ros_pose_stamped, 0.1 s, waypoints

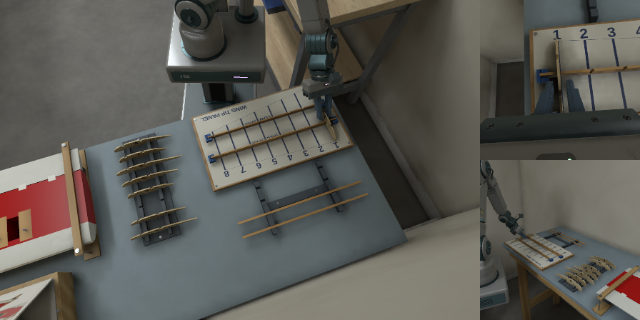R 351 400 35, 54 20 -82, 34 -94 0, 20. Base. Camera 838 153 853, -37 -2 -93, -2 100 -1
pose: {position: {x: 0.3507, y: 0.3998, z: 0.0348}, orientation: {x: -0.939, y: -0.163, z: -0.299, w: 0.053}}
gripper: {position: 0.0203}
base: {forward: 0.0000, left: 0.0000, turn_left: 0.000}

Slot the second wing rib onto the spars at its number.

pose: {position: {x: 0.3503, y: 0.3990, z: 0.0457}, orientation: {x: -0.940, y: -0.164, z: -0.295, w: 0.051}}
base: {forward: -0.0001, left: 0.0000, turn_left: -0.001}
